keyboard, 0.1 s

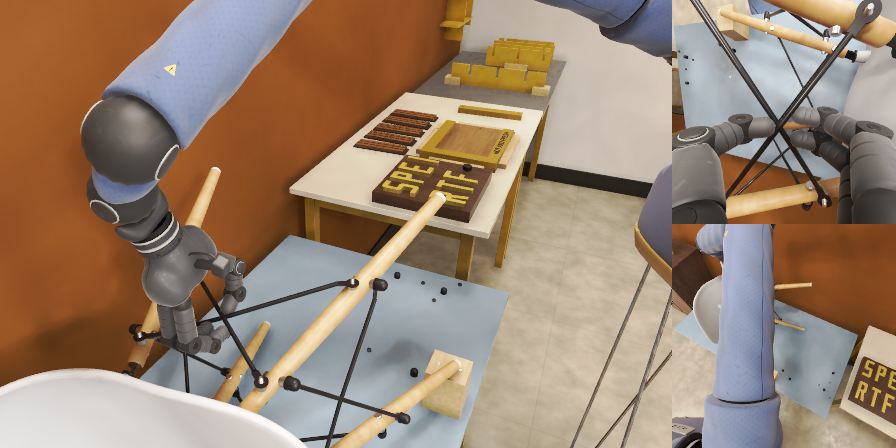R -165 523 587, 29 94 20, -42 31 -85, 16, tips 0 -21 157, 15 17 160, -15 18 160. Base. Camera 889, 0 51 86, 100 0 0

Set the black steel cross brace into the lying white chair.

> z2 thumb 0 -2 1 index 0 2 1 middle 0 2 1
